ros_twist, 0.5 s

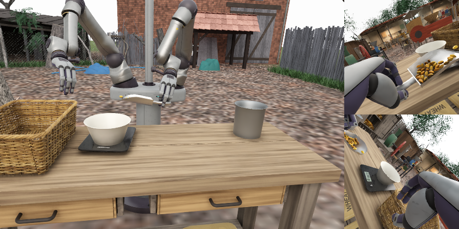R 581 -312 904, 36 3 -93, 76 57 31, 34, tips 16 26 137, 25 77 138, 5 77 138, -14 77 134. L 527 74 844, 33 -23 -92, -94 -8 -32, 5, tips 19 -46 135, 24 -66 113, 6 -70 139, -11 -35 112. Camera 1569 58 1139, -95 6 -32, 5 100 4

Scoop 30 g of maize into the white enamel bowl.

right_twist: {linear: {x: -0.038, y: -0.141, z: 0.020}, angular: {x: -0.28, y: 0.03, z: -0.05}}
right_gripper: {position: 0.034}
right_thumb: {thumb_x: 0.000, thumb_y: 0.000, thumb_z: 0.000}
right_index: {index_x: 0.000, index_y: 0.000, index_z: 0.000}
right_middle: {middle_x: 0.000, middle_y: 0.000, middle_z: 0.000}
right_ring: {ring_x: 0.000, ring_y: 0.000, ring_z: 0.000}
left_twist: {linear: {x: 0.180, y: -0.023, z: 0.063}, angular: {x: 0.07, y: 0.03, z: 0.06}}
left_gripper: {position: 0.000}
left_thumb: {thumb_x: -0.004, thumb_y: -0.002, thumb_z: 0.000}
left_index: {index_x: 0.000, index_y: 0.000, index_z: 0.000}
left_middle: {middle_x: 0.000, middle_y: 0.000, middle_z: 0.000}
left_ring: {ring_x: 0.000, ring_y: -0.004, ring_z: 0.004}
